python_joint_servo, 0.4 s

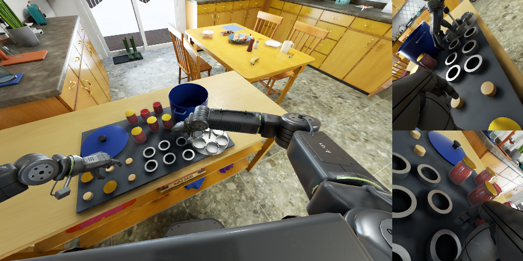R joints 67 28 -88 97 60 -48 14, 501 20 51, 0 0 -100, 52 85 0, 66, tips 13 0 105, 20 78 106, 5 79 105, -8 33 56, -18 33 50. L joints 39 93 -67 128 91 -30 -26, 364 291 80, 2 -1 -100, -61 79 -2, 37, tips 13 -5 105, 13 -73 105, 5 -37 62, -8 -34 55, -18 -33 50. Torso joints 719. Base. Camera 128 -8 583, 61 -8 -78, -12 -99 0
right.servo_j([1.172, 0.495, -1.532, 1.692, 1.050, -0.833, 0.249])
right.gripper.move(0.066)
right.move_thumb(0.013, 0.000, 0.105)
right.move_index(0.020, 0.078, 0.106)
right.move_middle(0.005, 0.079, 0.105)
right.move_ring(-0.008, 0.033, 0.056)
right.move_little(-0.018, 0.033, 0.050)
left.servo_j([0.674, 1.627, -1.162, 2.228, 1.582, -0.529, -0.447])
left.gripper.move(0.037)
left.move_thumb(0.013, -0.005, 0.105)
left.move_index(0.013, -0.073, 0.105)
left.move_middle(0.005, -0.037, 0.062)
left.move_ring(-0.008, -0.034, 0.055)
left.move_little(-0.018, -0.033, 0.050)
torso.move(0.719)
base.move(0.000, 0.000, 0.000)

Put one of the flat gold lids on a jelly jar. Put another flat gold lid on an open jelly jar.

right.servo_j([1.172, 0.494, -1.532, 1.690, 1.051, -0.833, 0.248])
right.move_middle(0.005, 0.080, 0.105)
left.servo_j([0.592, 1.721, -1.266, 2.243, 1.726, -0.386, -0.717])
left.move_thumb(0.013, -0.006, 0.105)
left.move_middle(0.005, -0.037, 0.061)
